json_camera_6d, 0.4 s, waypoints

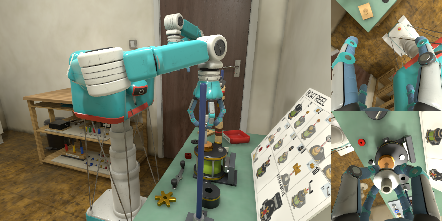R 123 35 590, 1 96 26, 6 26 -96, 42, tips 0 -28 122, 28 0 123, 0 27 123, -28 0 123. L 40 -199 948, 2 96 27, -33 26 -91, 126, tips 0 73 123, 73 0 123, 0 -73 123, -73 0 123. Base. Camera 372, -2 -96 -27
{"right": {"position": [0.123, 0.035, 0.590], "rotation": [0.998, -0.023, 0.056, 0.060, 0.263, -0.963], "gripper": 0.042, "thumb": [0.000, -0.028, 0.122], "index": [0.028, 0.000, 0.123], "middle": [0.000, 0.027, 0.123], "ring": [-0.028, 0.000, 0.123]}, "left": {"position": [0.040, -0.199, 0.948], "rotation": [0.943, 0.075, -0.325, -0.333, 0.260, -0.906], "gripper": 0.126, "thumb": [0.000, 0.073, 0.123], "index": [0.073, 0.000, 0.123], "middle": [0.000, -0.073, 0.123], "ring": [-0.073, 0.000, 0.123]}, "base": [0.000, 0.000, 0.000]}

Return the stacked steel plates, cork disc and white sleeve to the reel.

{"right": {"position": [0.124, 0.049, 0.595], "rotation": [0.988, 0.030, -0.153, -0.156, 0.260, -0.953], "gripper": 0.028, "thumb": [0.000, -0.026, 0.122], "index": [0.023, -0.001, 0.122], "middle": [0.000, 0.023, 0.122], "ring": [-0.024, -0.001, 0.122]}, "left": {"position": [0.040, -0.199, 0.948], "rotation": [0.943, 0.074, -0.325, -0.333, 0.260, -0.906], "gripper": 0.126, "thumb": [0.000, 0.073, 0.123], "index": [0.073, 0.000, 0.123], "middle": [0.000, -0.073, 0.123], "ring": [-0.073, 0.000, 0.123]}, "base": [0.000, 0.000, 0.000]}
